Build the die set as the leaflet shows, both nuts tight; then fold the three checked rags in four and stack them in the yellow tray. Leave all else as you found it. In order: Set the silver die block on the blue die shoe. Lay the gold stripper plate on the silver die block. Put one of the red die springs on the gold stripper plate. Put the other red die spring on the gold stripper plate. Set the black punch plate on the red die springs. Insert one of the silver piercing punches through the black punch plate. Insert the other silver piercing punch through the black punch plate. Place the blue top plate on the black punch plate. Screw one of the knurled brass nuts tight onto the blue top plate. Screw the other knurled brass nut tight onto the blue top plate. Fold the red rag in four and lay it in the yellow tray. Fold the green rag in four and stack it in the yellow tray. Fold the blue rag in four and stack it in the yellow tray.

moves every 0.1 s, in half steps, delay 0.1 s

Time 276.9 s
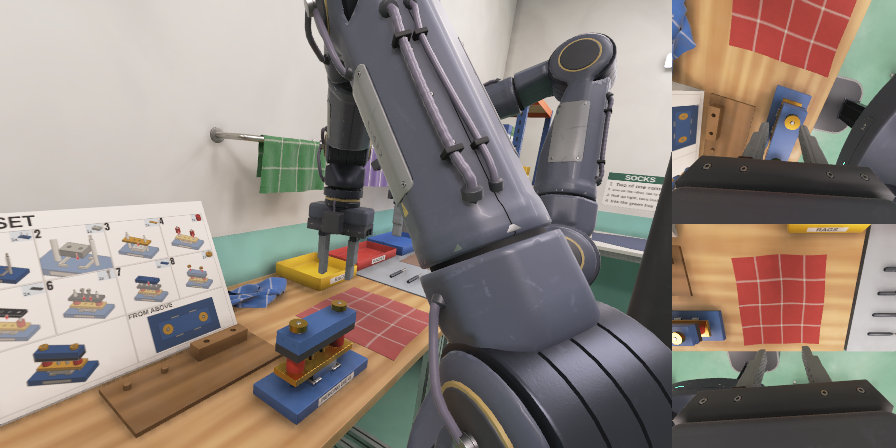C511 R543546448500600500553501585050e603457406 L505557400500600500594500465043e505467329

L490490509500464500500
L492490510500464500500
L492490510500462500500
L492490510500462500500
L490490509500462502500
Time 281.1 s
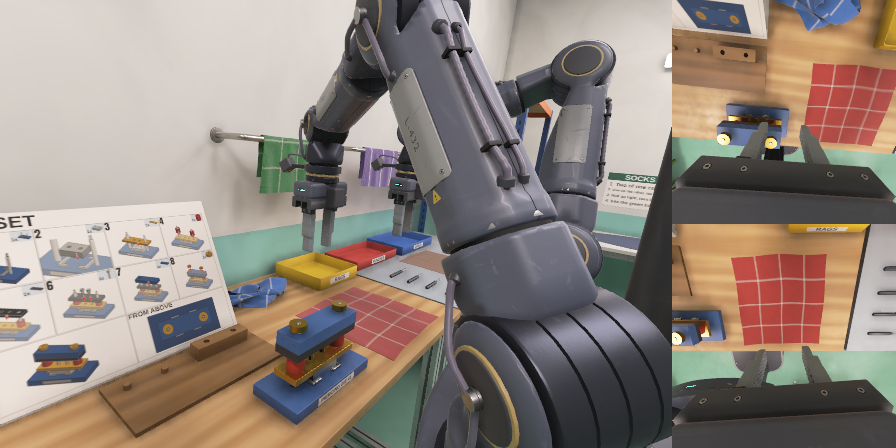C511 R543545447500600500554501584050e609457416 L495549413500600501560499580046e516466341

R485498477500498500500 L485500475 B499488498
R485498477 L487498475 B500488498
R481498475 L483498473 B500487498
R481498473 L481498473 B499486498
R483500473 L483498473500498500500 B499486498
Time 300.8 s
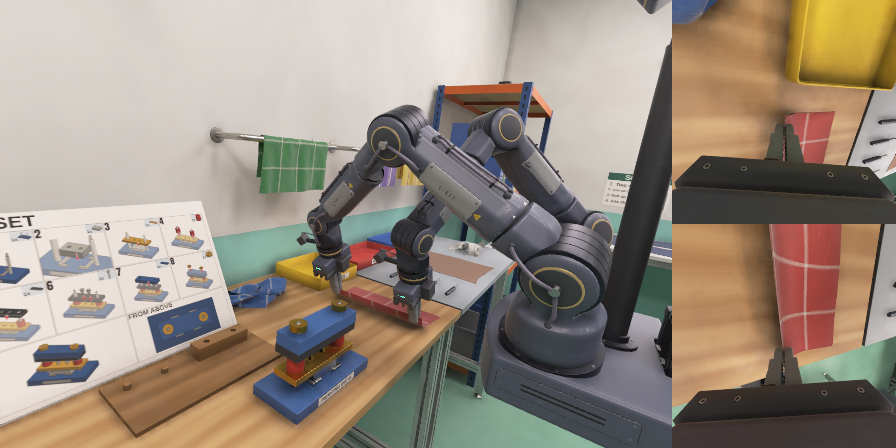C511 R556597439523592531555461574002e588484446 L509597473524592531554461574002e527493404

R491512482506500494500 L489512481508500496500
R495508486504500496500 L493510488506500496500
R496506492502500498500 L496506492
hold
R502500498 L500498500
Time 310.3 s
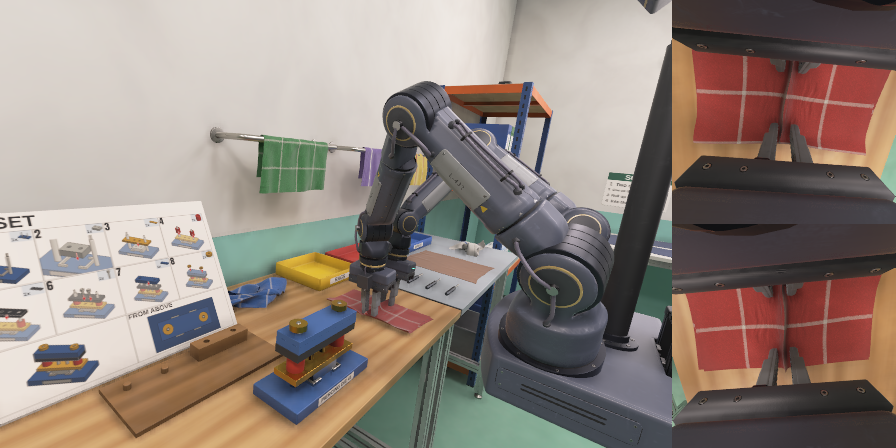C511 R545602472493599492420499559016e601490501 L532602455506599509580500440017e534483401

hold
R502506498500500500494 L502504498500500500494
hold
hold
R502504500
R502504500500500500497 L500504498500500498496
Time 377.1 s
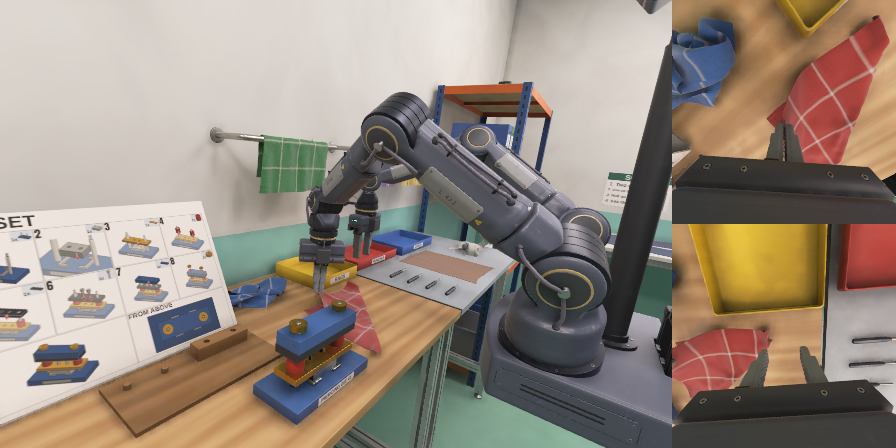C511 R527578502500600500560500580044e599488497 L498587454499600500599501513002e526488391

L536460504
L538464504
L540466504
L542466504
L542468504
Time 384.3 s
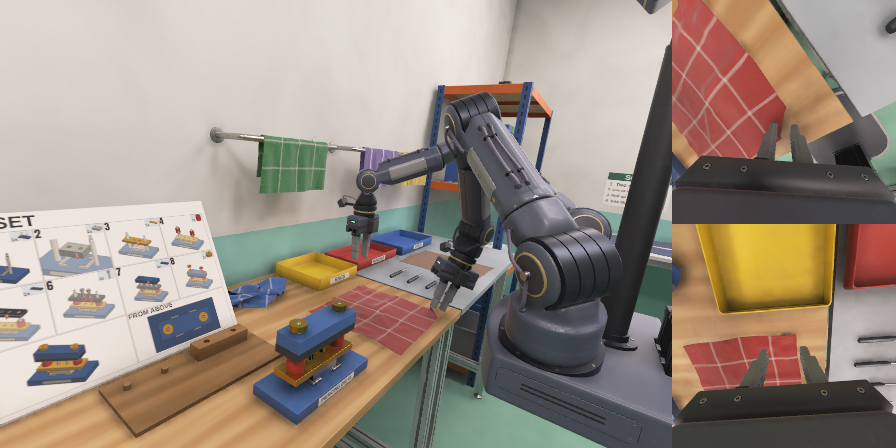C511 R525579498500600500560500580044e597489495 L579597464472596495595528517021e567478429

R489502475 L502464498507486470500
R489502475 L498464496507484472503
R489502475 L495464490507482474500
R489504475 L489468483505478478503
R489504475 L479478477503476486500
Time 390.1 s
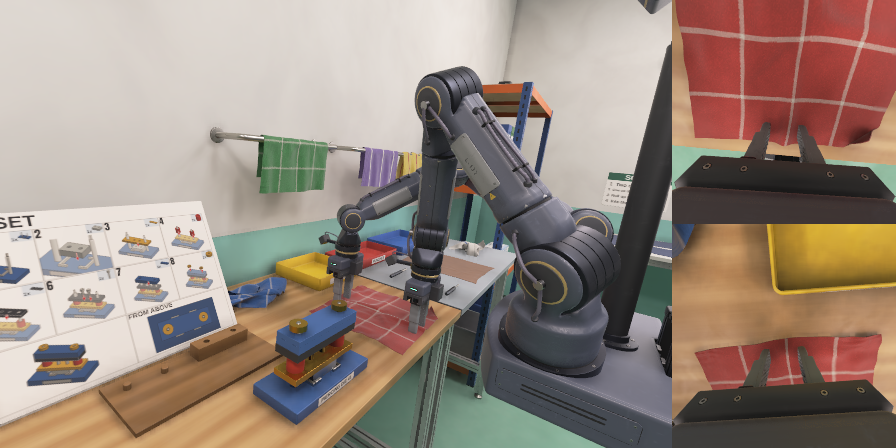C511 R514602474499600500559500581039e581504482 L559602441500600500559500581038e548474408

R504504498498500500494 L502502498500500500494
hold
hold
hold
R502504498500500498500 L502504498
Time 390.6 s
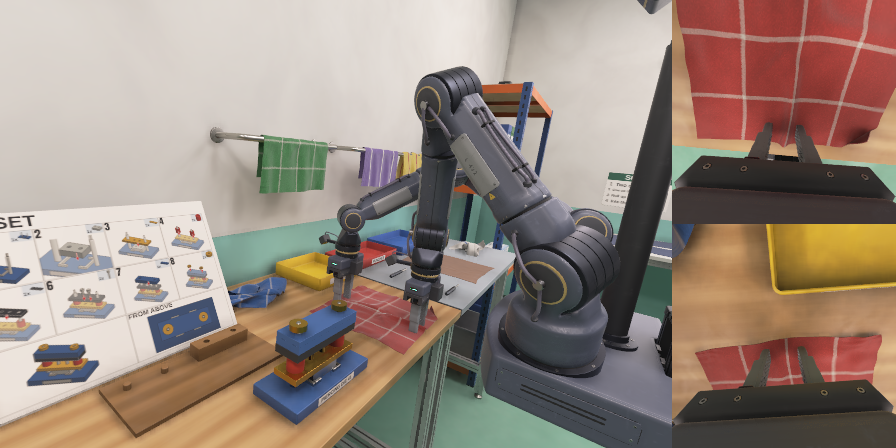C511 R514602474499600500559500581033e581504482 L559602441500600500559500581032e548474408

hold
R504504498500500500494 L500502498500500500495
hold
hold
hold
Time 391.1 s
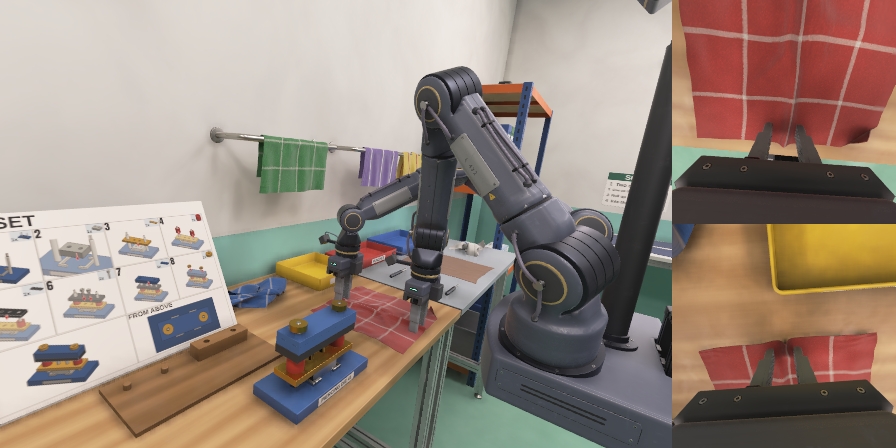C511 R514602474499600500559500581027e581504482 L559602441500600500559500581028e548474408

L502504500
hold
R504506498500500500495 L502502498500500500494
hold
hold
R504504498
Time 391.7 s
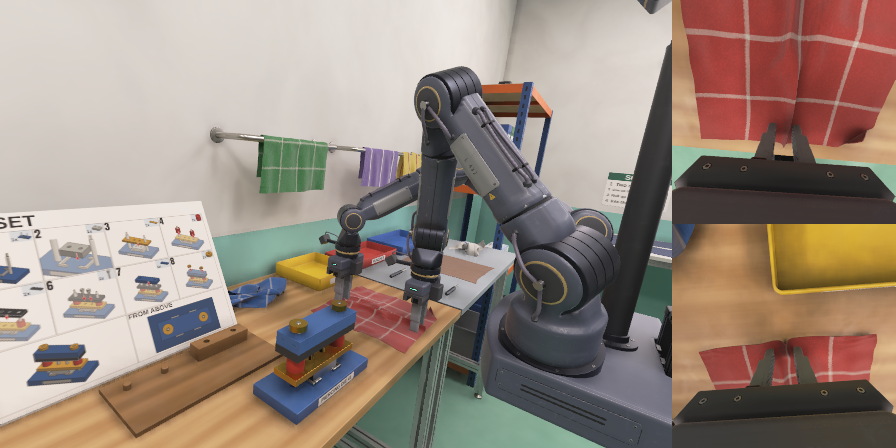C511 R514602474499600501559500581022e581503482 L559602441500600500559500581022e548474408

L502504498
hold
R502504498498500498494 L502502498500500502494
hold
R504506500 L502504500500500500500
hold
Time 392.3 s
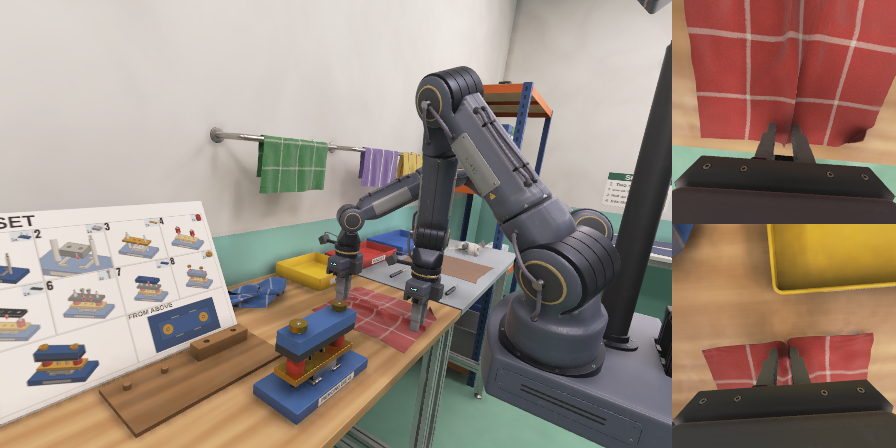C511 R514602474500600500559500581016e581504482 L559602441499600500559500581022e548473408

hold
R502504498 L502502498
R502504498500500500494 L500502498500500500494
hold
hold
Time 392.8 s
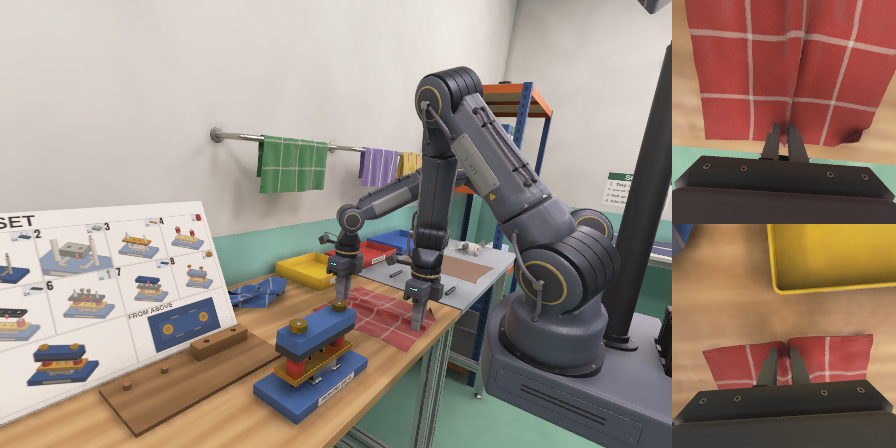C511 R514602474500600500559500581016e581504482 L559602441500600500559500581011e548474408

R504506500 L502504498
hold
hold
R504504498500500500497 L502502498500500500497
R504504498500500500497
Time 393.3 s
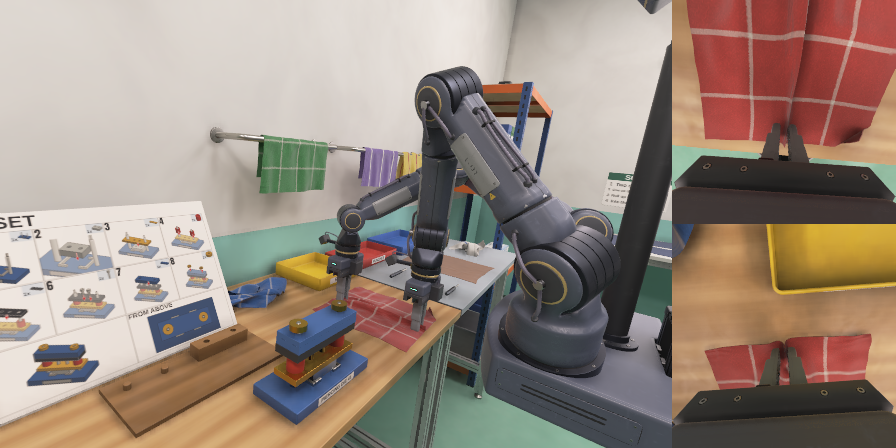C511 R514602474499600500559500581007e581504482 L559602441500600500559500581011e548473408

hold
hold
L500504498
hold
R502506498500498498495 L500502498500500500495
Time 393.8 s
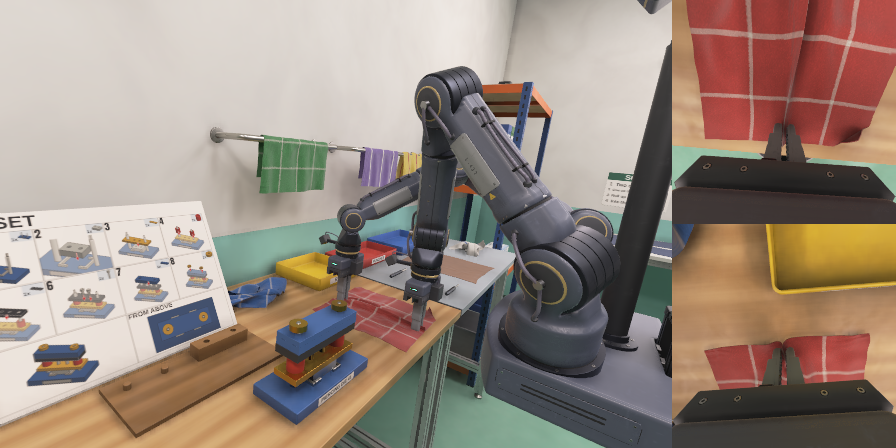C511 R514602474499600500559500581006e581503482 L559602441500600500559500581006e548474408

hold
L502504498
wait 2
R504504500
L502502498
hold
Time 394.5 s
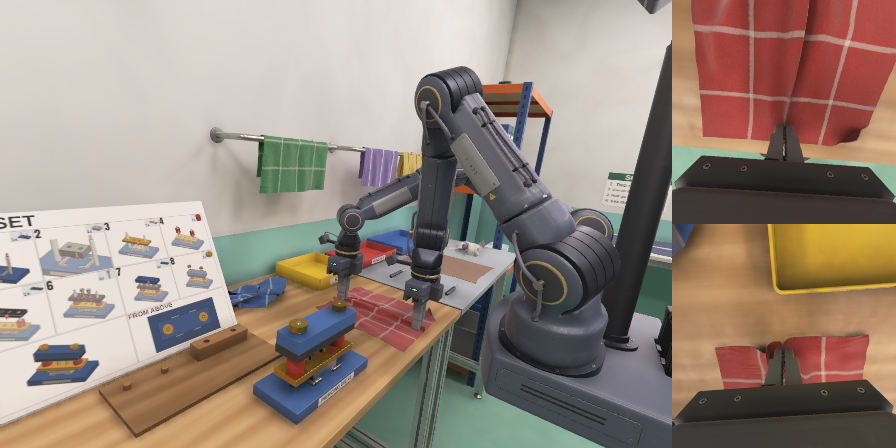C511 R514602474500600500559500581002e581504482 L559602441500600500559500581002e548474408

hold
L502504498
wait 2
R502494498 L502492498
R502482498 L502480498
R502464498 L502464498
R504452500 L502454500498500500500
R502446500 L502448500
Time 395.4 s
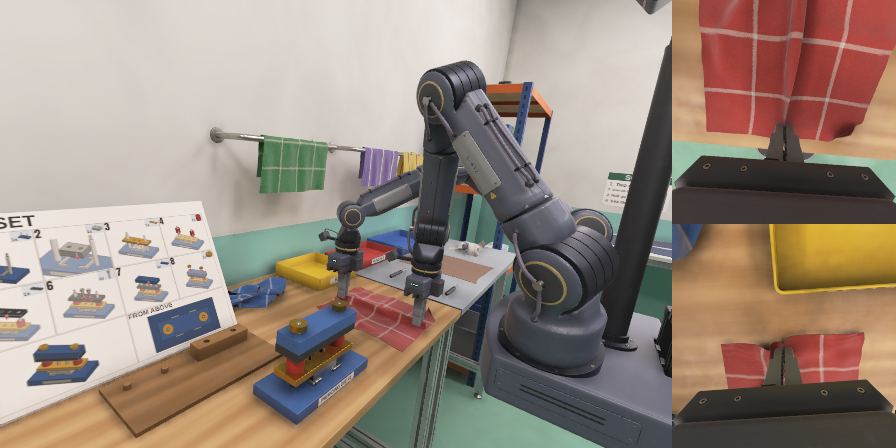C511 R514597474500600500559500581002e583500482 L559597441500600500559500581002e549470401

R500442500 L502444500
R500440498 L500440498
R500442494 L498442494
R495444490 L497444490
R491446484 L493446486
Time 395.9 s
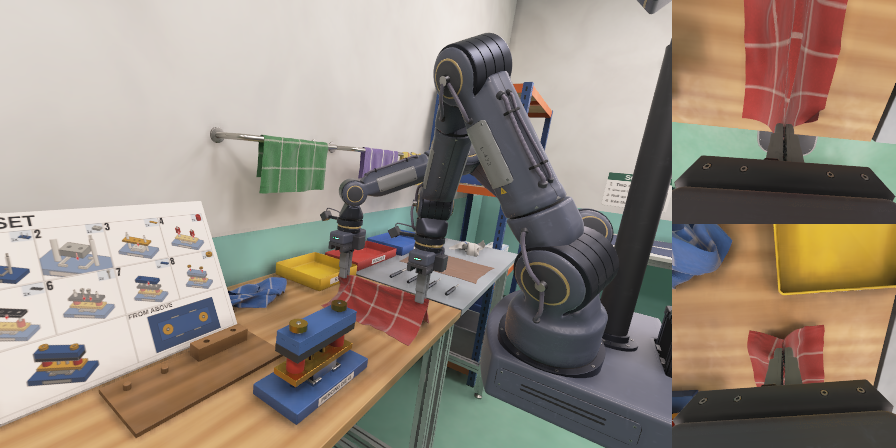C511 R513582473500600500559500581002e586493480 L558581440500600500559500581002e552464387

R485448477 L485450477
R481452473 L483454473
R483462473 L483462473
R485468475 L485470477
R489478483 L489478483
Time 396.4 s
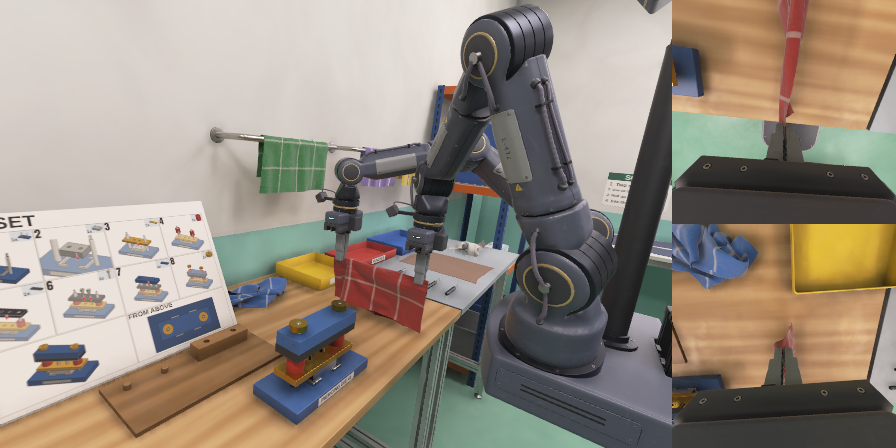C511 R509570467500600500559500581002e585493474 L554569434500600500559500581002e557460373

R495486490 L495484488
R498492494 L498492494
hold
hold
hold
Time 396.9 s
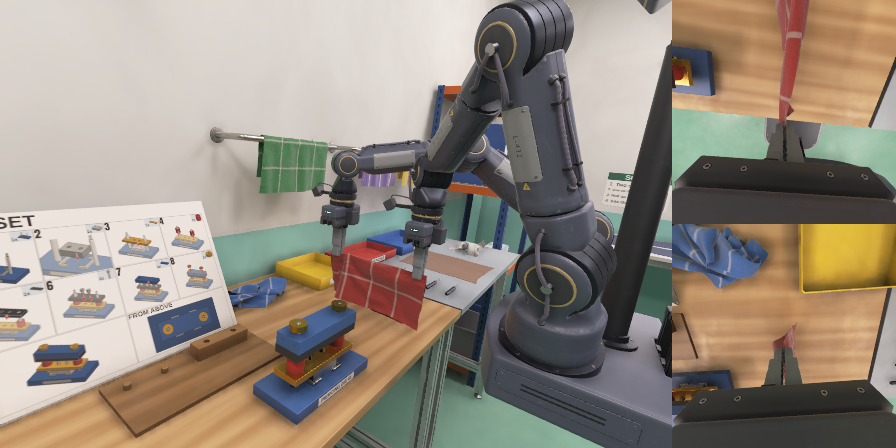C511 R507567464500600500559500581002e584493473 L552567432500600499559500581002e559459371

hold
L502498500
hold
hold
hold
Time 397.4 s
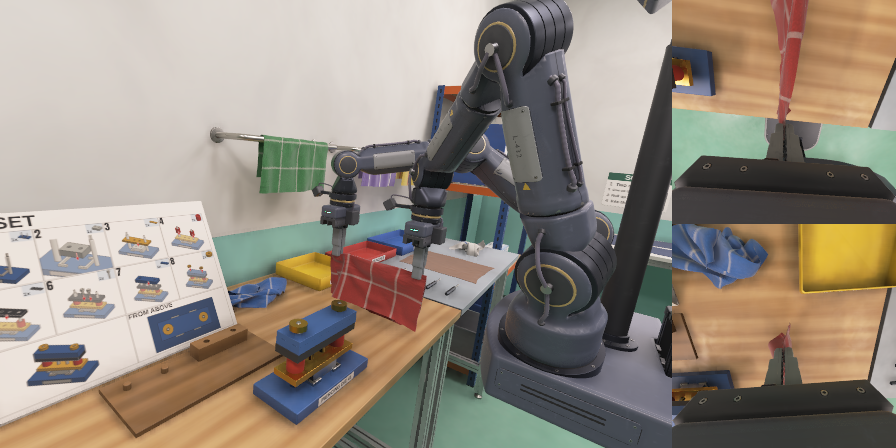C511 R507567464500600500559500581002e584493473 L552567432500600499559500581002e559459371

hold
hold
hold
hold
hold
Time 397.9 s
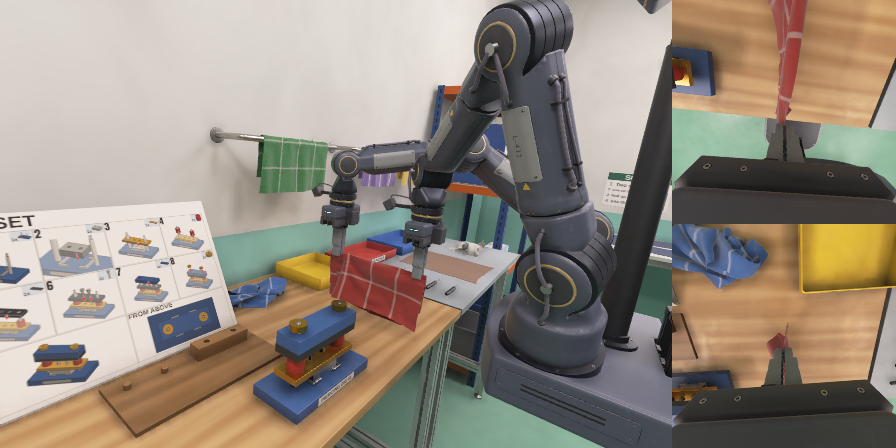C511 R507567464500600500559500581002e584493473 L552567432500600499559500581002e559459371

hold
hold
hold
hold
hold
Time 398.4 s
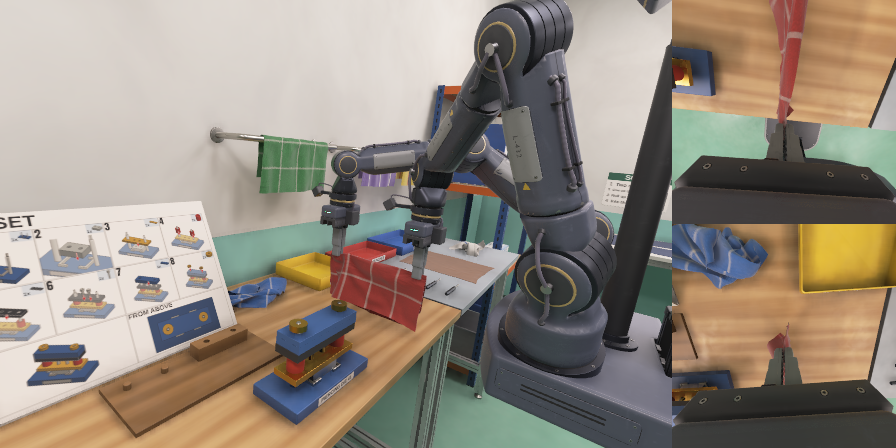C511 R507567464500600500559500581002e584493473 L552567432500600499559500581002e559459371

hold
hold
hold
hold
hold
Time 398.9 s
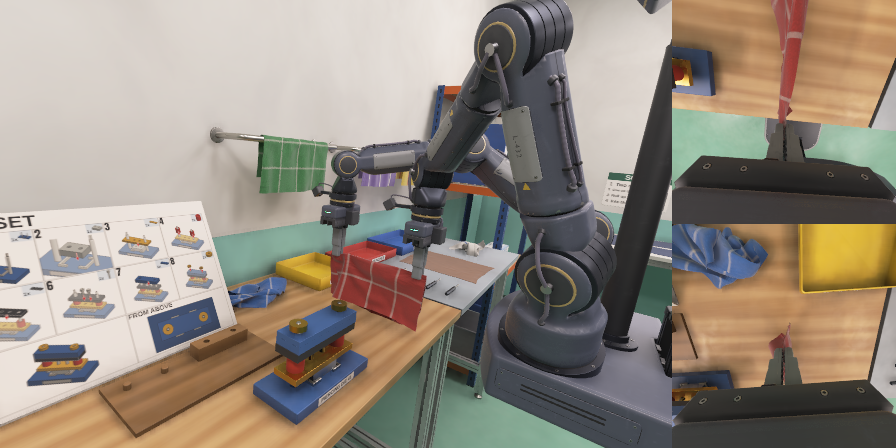C511 R507567464500600500559500581002e584493473 L552567432500600499559500581002e559459371

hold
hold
R506504504 L506504504
R508508508498502502500 L510510508498500502500
R511514515496502504500 L511516513496500504500
R513518517496500504500 L515520515
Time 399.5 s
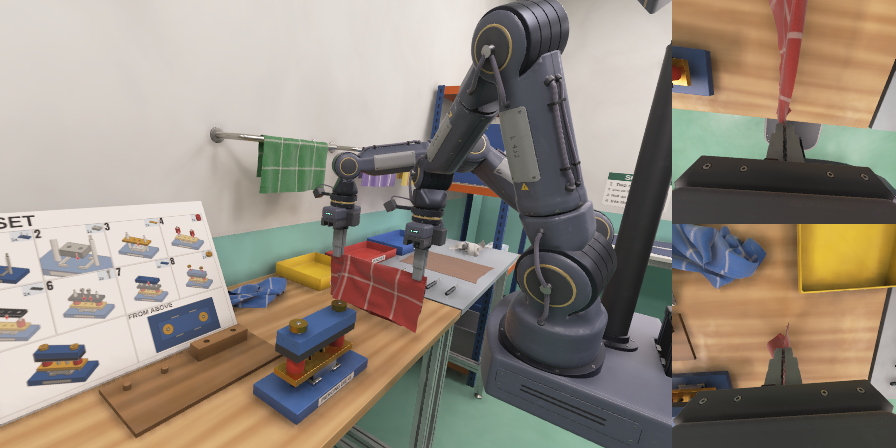C511 R508569466499600499559501581002e585492475 L553568433499600498559502581002e557460375

R515522519496500504500 L517522517498500504500
R515522521494500504500 L519524519496500504500
R517522523494500506500 L519524521494500506500
R519522523494500506500 L519522521494500506500
R519520523494500506500 L521522523494500506500
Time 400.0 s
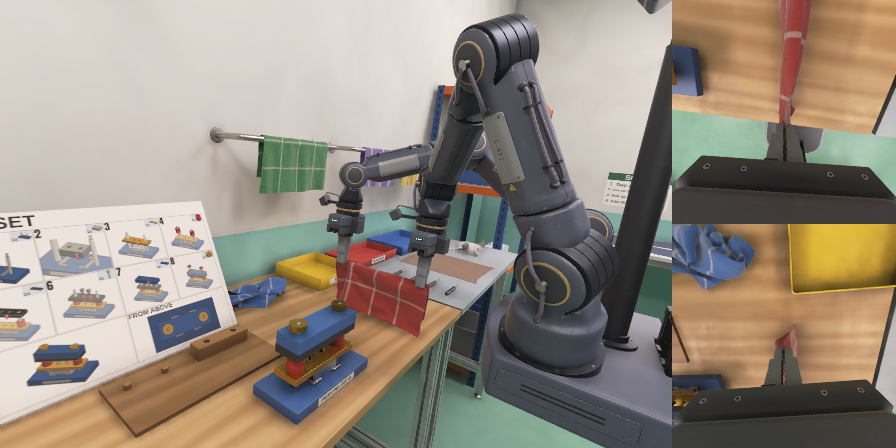C511 R512575471496600494559507580002e589491483 L557575438495600494559508581002e555462387

R519520523494500506500 L519520523494500504500
R519520525494500506500 L519520523494500504500
R519518523494500506500 L519520521494500506500
R519518523492500506500 L521522521492500506500
R517518523492500506500 L519520523492500506500e499520552
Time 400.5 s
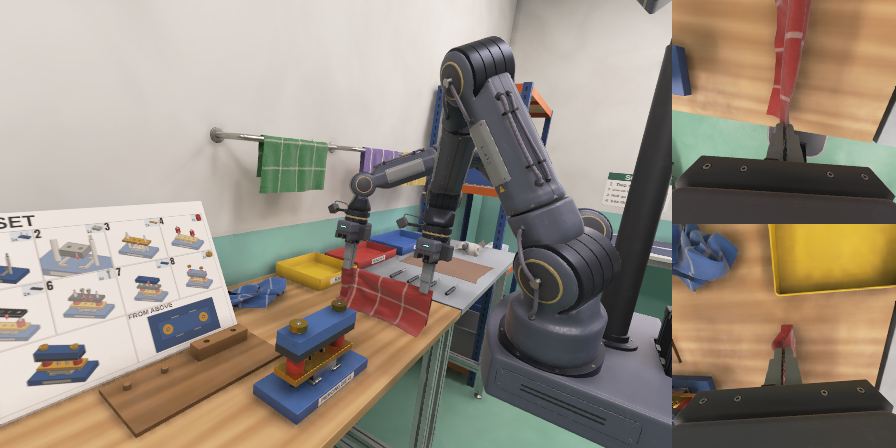C511 R516581478491599488558515580002e594490491 L562581445491599488558515580002e555466401

R519520523494500506500e516510537 L519520523494500506500
R519520521494500506500 L519520521494500506500
R517518523494500506500 L519520521494500504500
R519520523494500506500 L519520523494500504500
R519520523494500506500 L519520523494500506500
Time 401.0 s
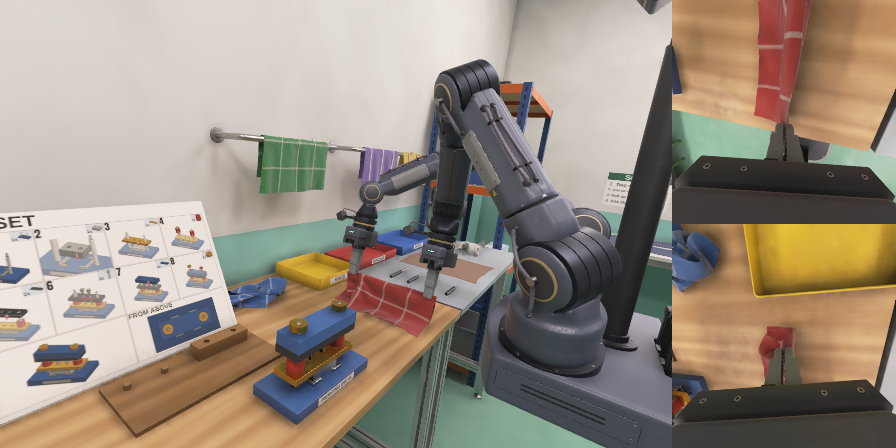C511 R521587484486597481557523578002e599492500 L567587451486597481557523579002e558472415

R517518521494500506500 L519520521494500506500
R519520523492500506500 L519520521494500506500
R519520523492500506500 L519520521494500506500
R517520523494500506500 L519520523492500506500
R517518521494500506500 L519518523492500506500
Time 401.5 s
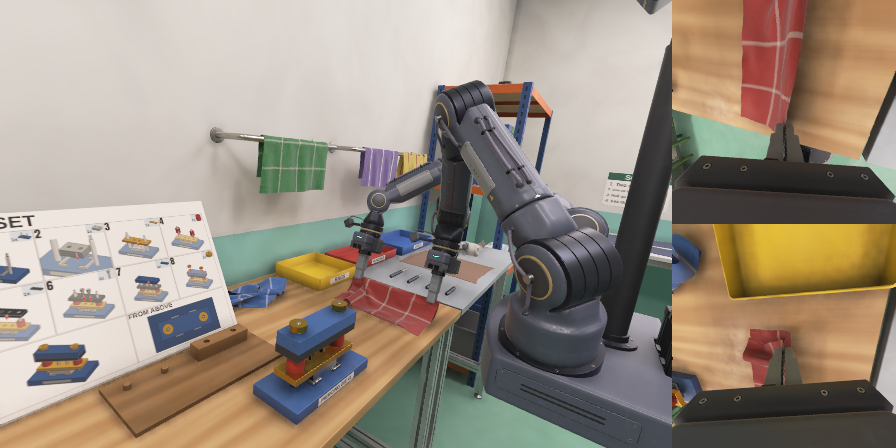C511 R526592490481595475556531577002e604495508 L571592457481595475556531577002e563478427

R519518523494500506500 L519518523494500504500
R519516523492500506500 L519518521494500504500
R519514523492500506500 L519516521492500506500
R519514523494500506500 L519514523492500506500
R517512521494500506500 L519512521494500506500
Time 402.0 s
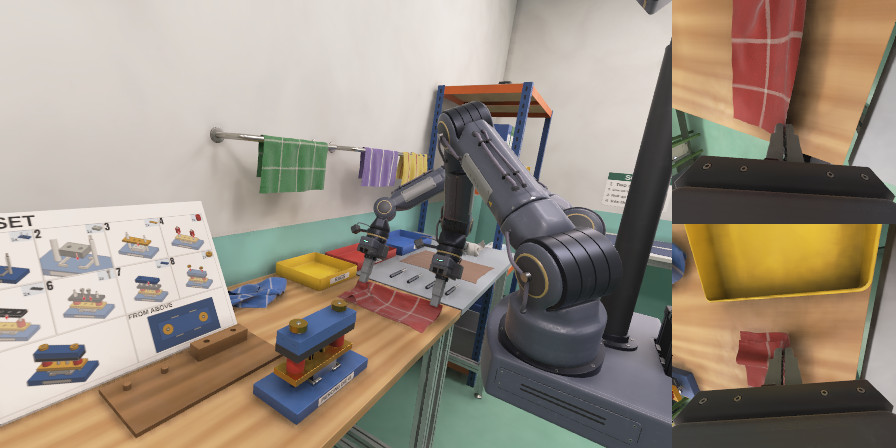C511 R531597497477592468554539574002e610499516 L576597464477592468554540574002e569485437

R515510517494500504500 L515512517496500504500
R511506513496500504500 L511508511496500504500
R506504506 L508504506
hold
R500500498
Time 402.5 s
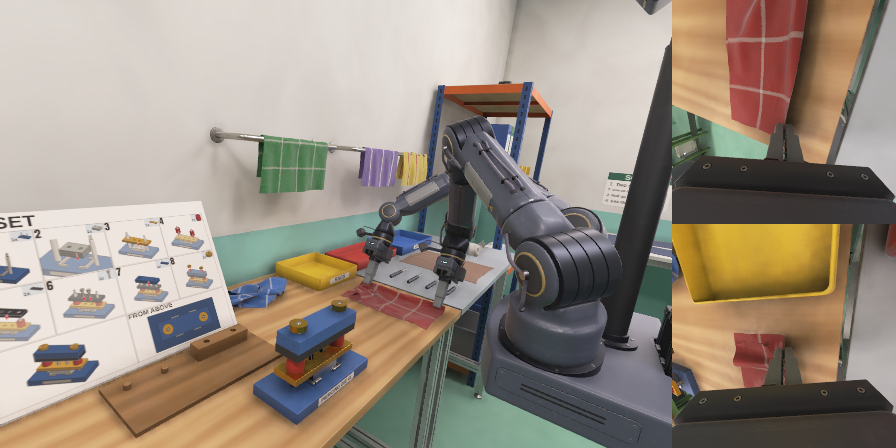C511 R534600501474590465553544573002e613502519 L579600468474590465553544573002e572489441

hold
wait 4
R498498496 L498498496
hold
R498498498
hold
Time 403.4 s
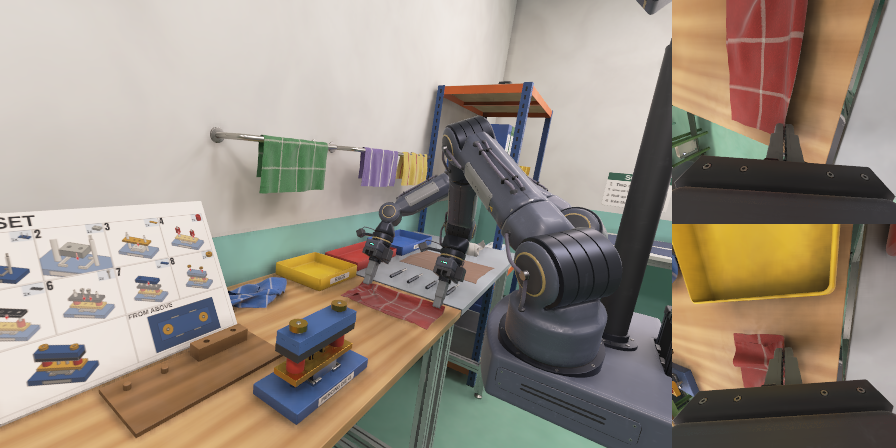C511 R533600501474590465553544573002e613502519 L579600468474590465553544573002e572489441

hold
R500498498500500500518 L500500498500500500518
hold
hold
hold
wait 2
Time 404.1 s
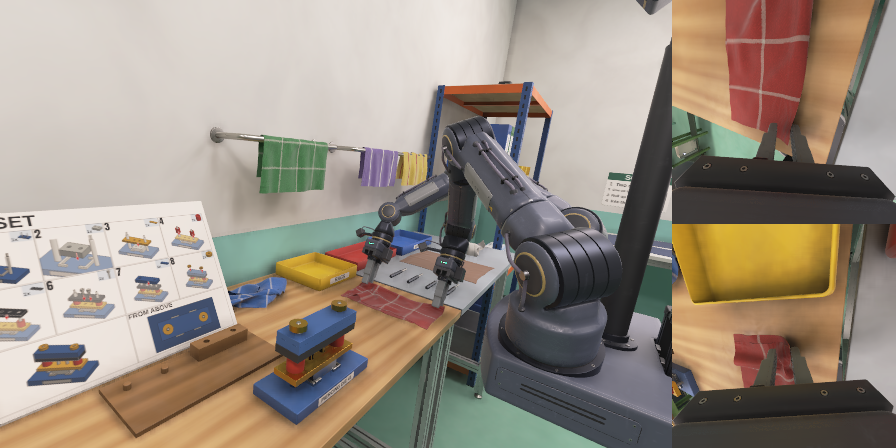C511 R533600501474590465553544573020e613502519 L579600468474590465553544573020e572489441

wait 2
R510492508502498500500 L510492508502502498500
R517484517504494498503 L517482517504506496503
R515470515510488493500 L515468517508512492500
R510458508516482491505 L506458508515516489506
R506456500518478491500 L494456498515522485500e462460454
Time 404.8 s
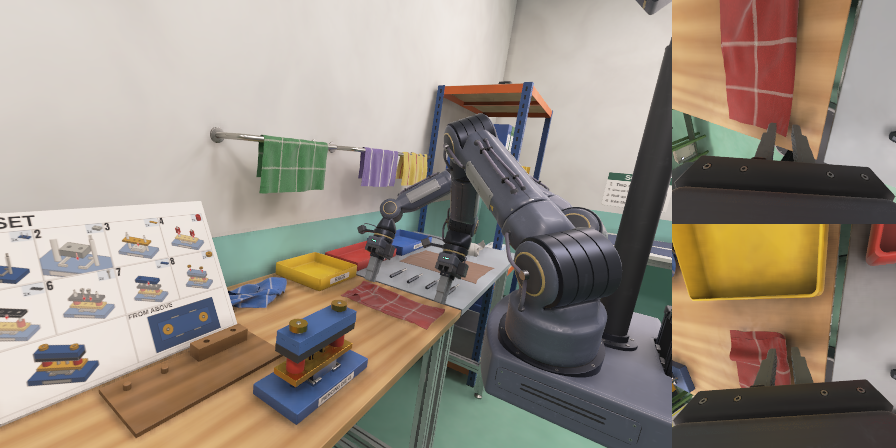C511 R536595504479592468549538578020e614497517 L581595472476592470559538571027e571485437

R510460498518474493507 L488460491515526485500e456464450
R512468495518472495500 L481468489513528487500
R516476493516470495500 L475476483511530487503
R518480493516470497500 L469480480509532486500
R518484493514470499504 L467486478507530488500
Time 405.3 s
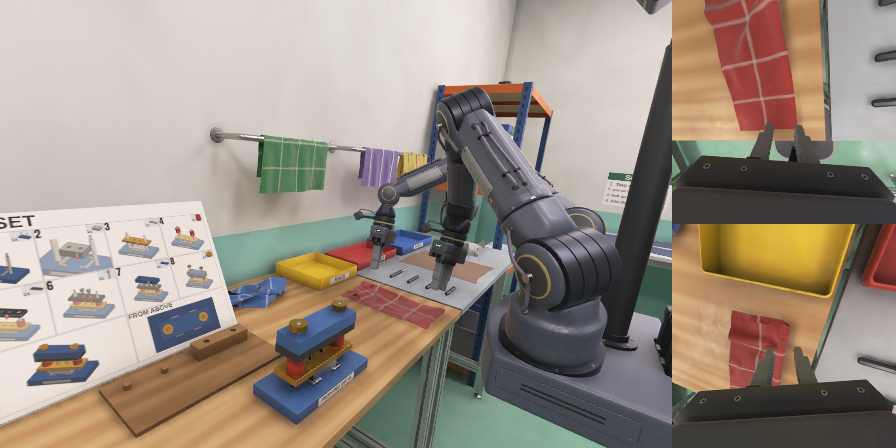C511 R539587504491598480529522593027e613490511 L576586469483598487580521557029e560476423

R520486491514468499500 L465488478506530490500
R520488491512468501500 L463490476506532490504
R521490489512468501500 L463490476506532490500
R521492489512468501504 L463490478506532490500
R519492487510468500500e508492498 L465492482504532490500
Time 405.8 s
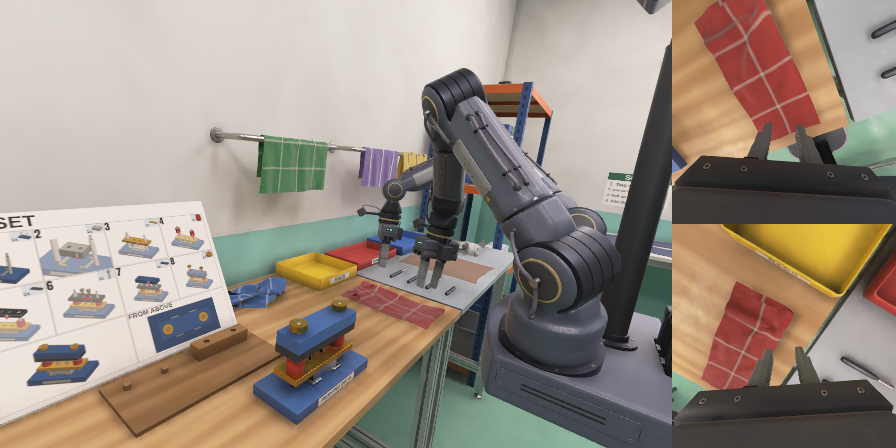C511 R544584502495599490499510600036e615485508 L567583463491600497595509531033e549473409

R519494487508468500500 L465496482504532492503
R519496487508468500500 L467498486504532494500
R519498485506468502503 L466498490504532494500
R519500483504468502500 L466500492502532494500
R519502483504468502500 L468502494502532496503
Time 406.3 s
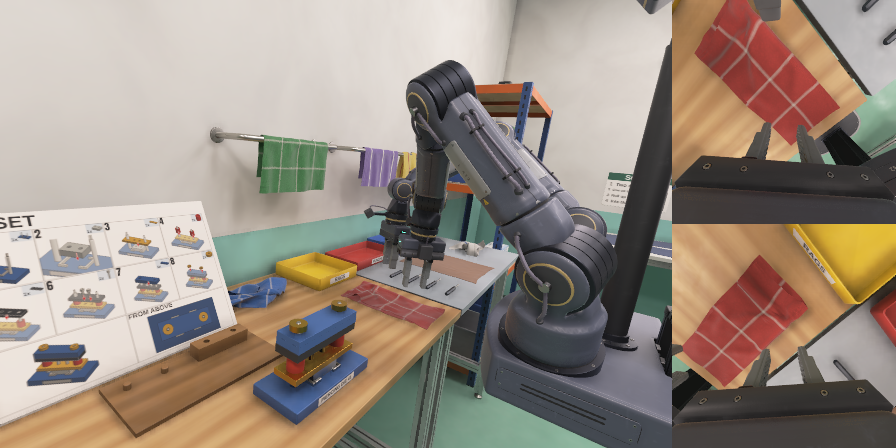C511 R549583498496600496469503595038e618483508 L557583460498600503600502501036e540475399

R517504479504466502500 L468504498502534498500
R515504477502466502503 L468506500502534498500
R515506477500466500500 L468508502502534498500e467526486
R517508477500466500500 L468508504502534500503
R517510475500466502500 L470508507502534500500
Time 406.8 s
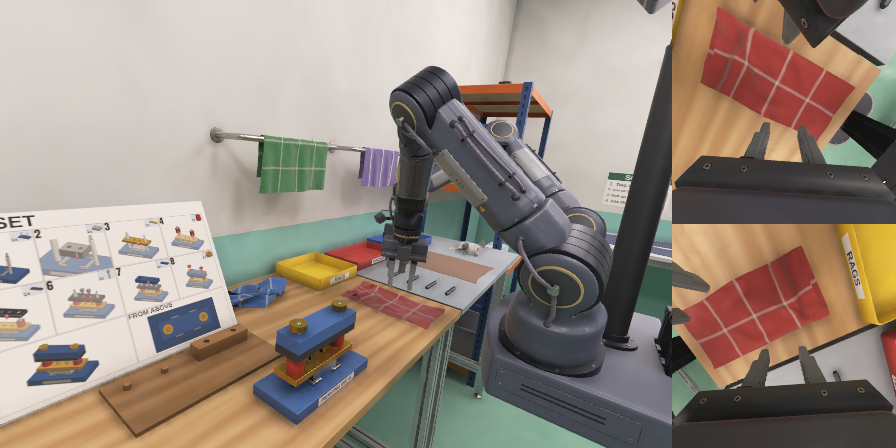C511 R553584493496600496441500581041e620482509 L548584460502600505595500470043e533481395

R515508477500468502500 L472508505502534500500
R515506481498472502500 L474508503502530500500
R513506483498476500503 L478506503502524500500
R509504486500482500500 L486504503502518500500
R506502490500488500500 L490502502500512500500
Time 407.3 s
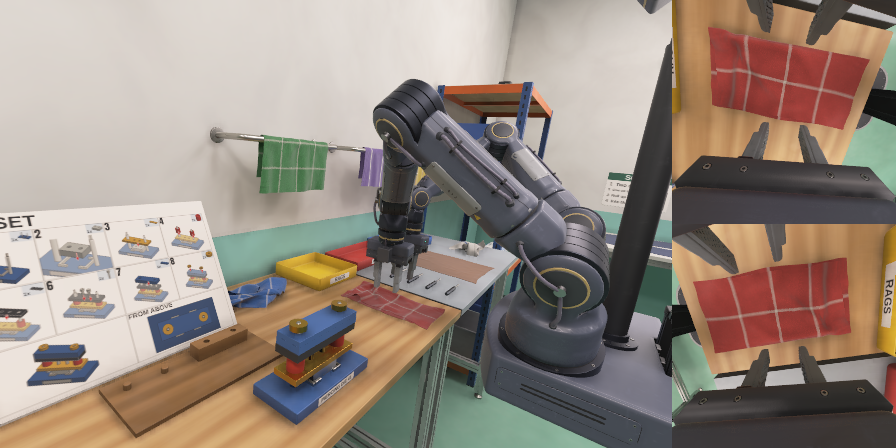C511 R557587488496600494422500562041e620483510 L540587461504600506583500445042e528485393

R504500494 L496500500500506500500
R502500498500498500500
hold
hold
hold
hold
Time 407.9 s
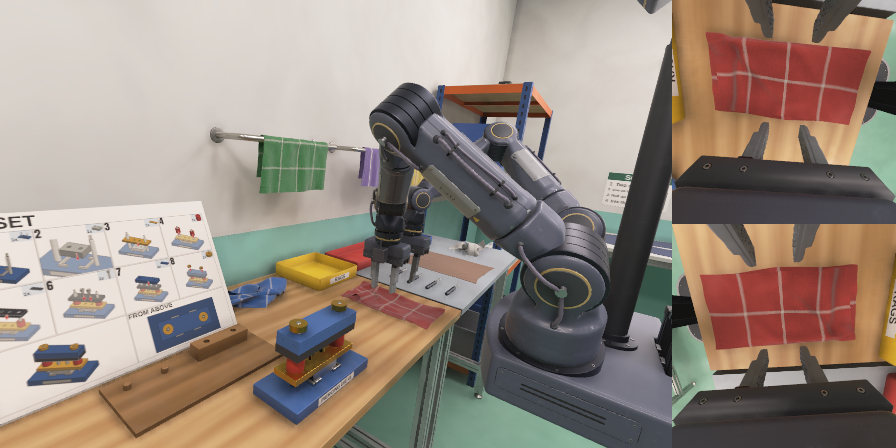C511 R557587487496600494419500559044e620483510 L539587462504600506581500441042e528486393

hold
R502498500
R504498500
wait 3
R500508498 L500508500
R500518498 L500518500
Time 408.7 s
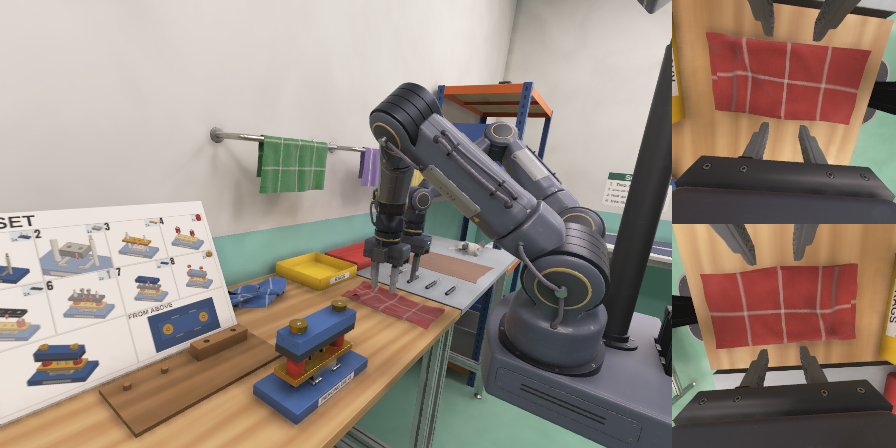C511 R558588487496600494419500559044e620483510 L539588462504600506581500441042e527486394

R500530500502500500500 L500530502498500502500
R500538500504500498500e476524505 L502540502
R498544498504500498500 L502544500498500502500
R498542498 L500540500498500502500
R500530498502500500500 L500530500498500502500
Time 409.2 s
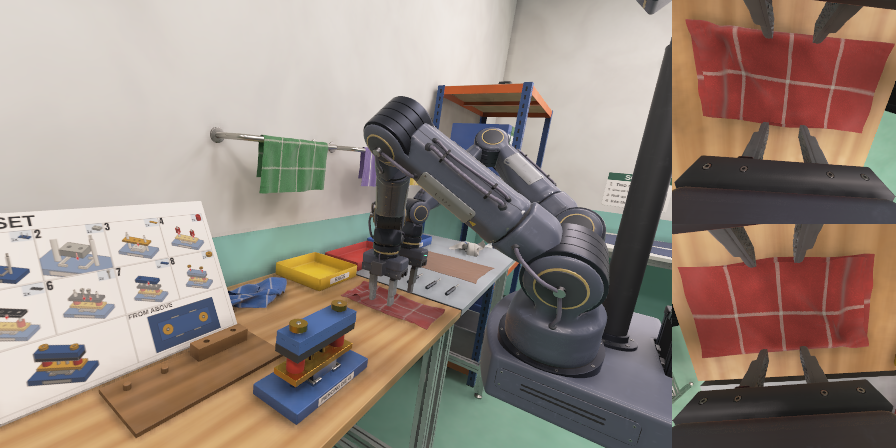C511 R557599487497600497419500559044e614489511 L539599462503600503581500441042e526492399

R502516500 L500518500
R502506500
hold
hold
hold
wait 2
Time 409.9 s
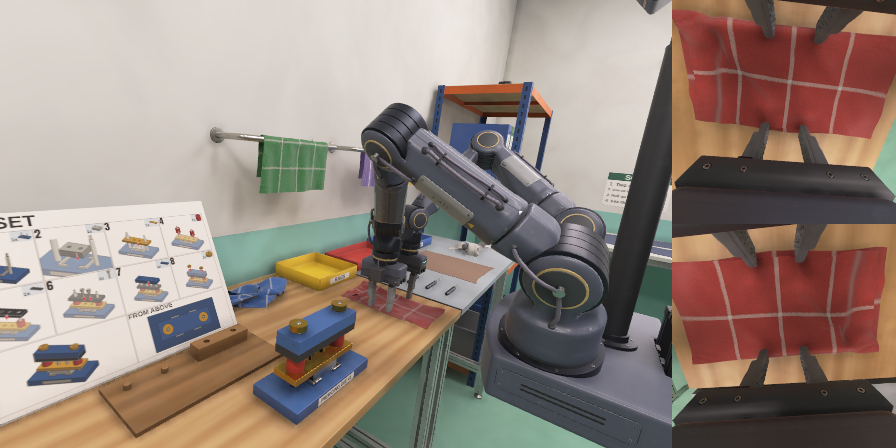C511 R557601487497600497419499559044e613490511 L539601463502600503581500441042e526493401

L502498500
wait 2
L502500500
hold
L502500498
R502504498 L502504498
R502508498 L502508498
R500508498 L502508500
R500506500500500498497 L502504500
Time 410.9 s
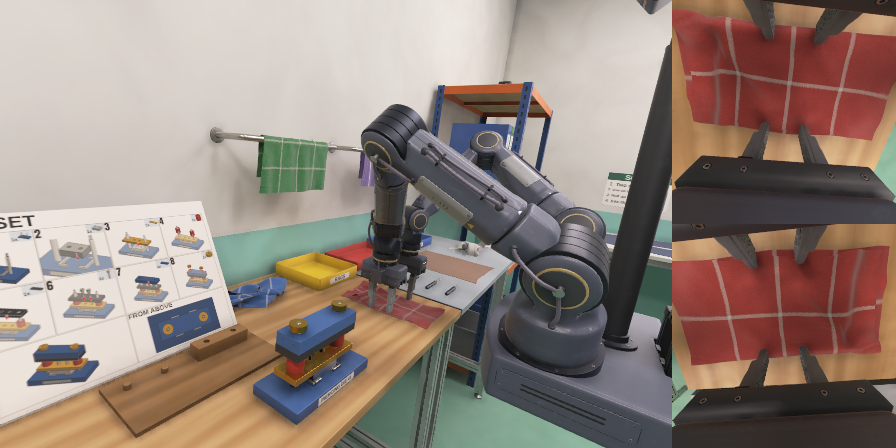C511 R557602487497600497419500559044e612490511 L539602463502600503581500441042e525494402

R502504500 L500504498
R502506500500500500494 L500504498500500500496
hold
R502504500
hold
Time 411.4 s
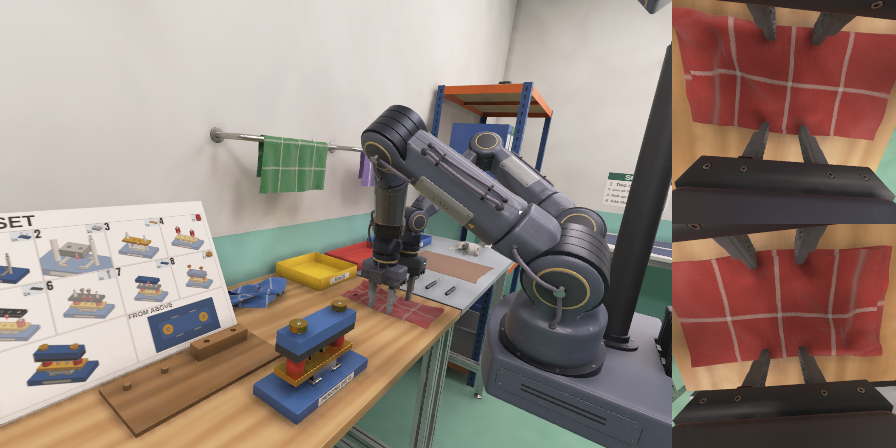C511 R557602487498600497419500559039e612491511 L539602463502600503581500441039e525494402

R502504498502500500494 L502504498500500500494
hold
R502504498500500500494 L502504498500500502494
hold
R502504500500500500494 L500502498498500500494
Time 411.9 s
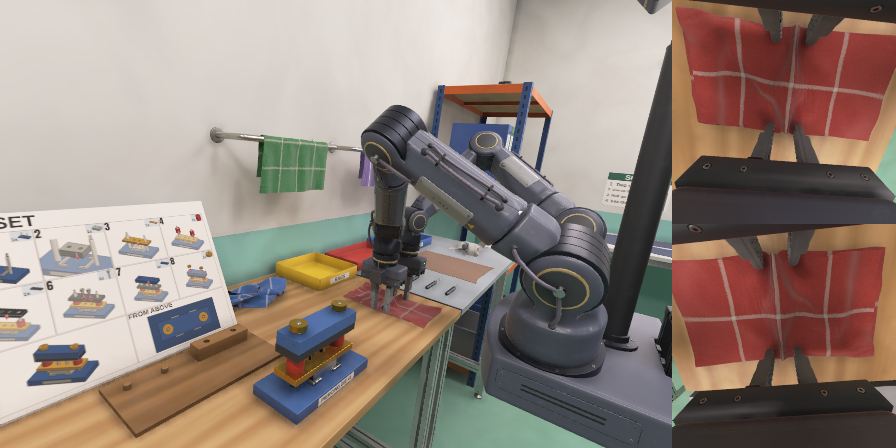C511 R557602487498600497419500559027e612491511 L539602463502600503581501441027e526493402

hold
L500504498
hold
R502502500500500500495 L502504498500500500495
hold
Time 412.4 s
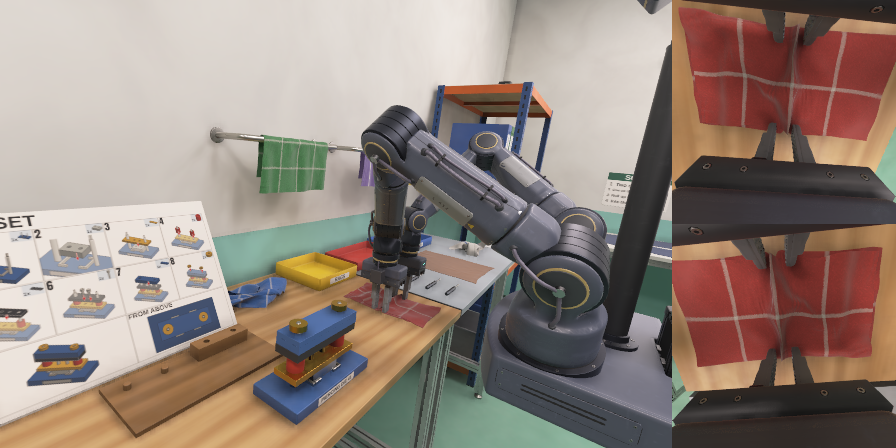C511 R557602487497600497419500559017e612491511 L539602463502600503581500441017e525494402

R502504500500500500494 L502502496500500500494
hold
R504504498500500500496 L500504498500500500497
hold
L502504498500500500495
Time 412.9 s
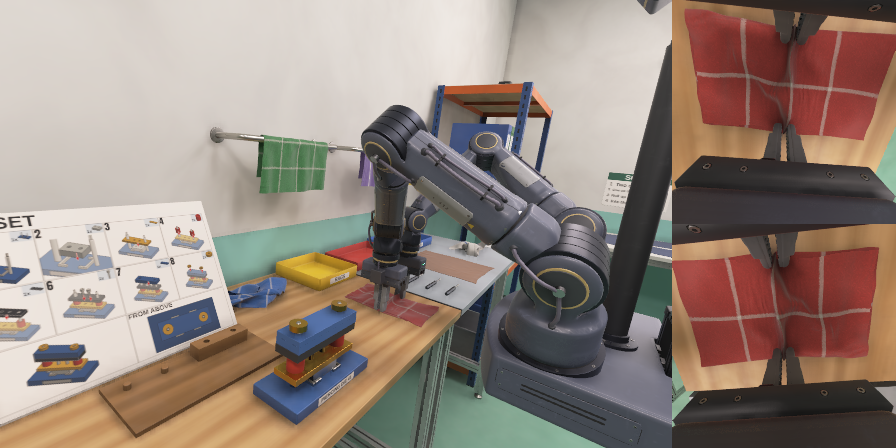C511 R557602487497600497419500558006e612491511 L539602463502600503581500441007e525494402

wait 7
L500502498
hold
L502504498
hold
hold
hold
R502506500
hold
hold
R502504500
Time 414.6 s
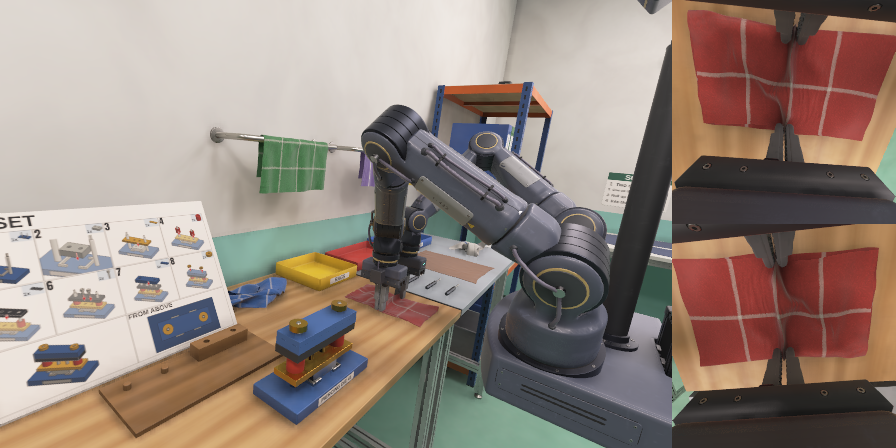C511 R557602487497600497419500558006e612491511 L539602463502600503581500441003e525494402

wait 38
R504498498 L502498496
R504488500 L502488496
R502474500500500500495 L502476496
R502462498 L502464496
R504458498500502500500 L502460496
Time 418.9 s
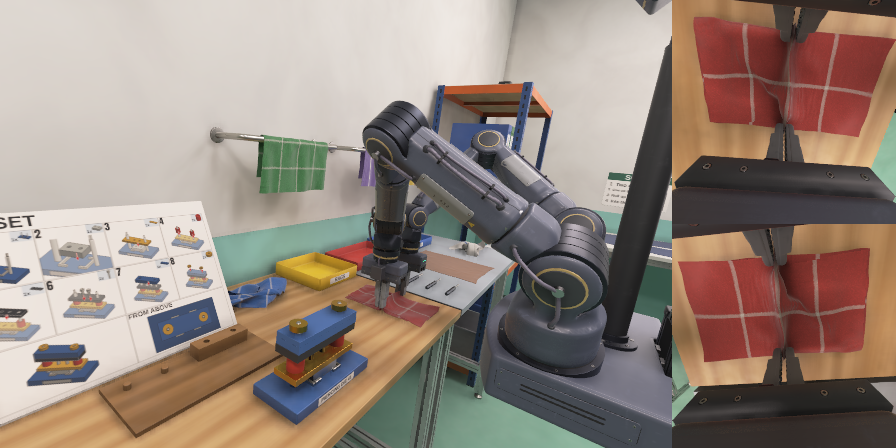C511 R557596487497600497419500559005e614488511 L539596462502600503581500441003e527491399

R504460500 L500462496500498498500
R502470500 L500472498
R502482500 L500484498
R502492500500500500500 L500492498
hold
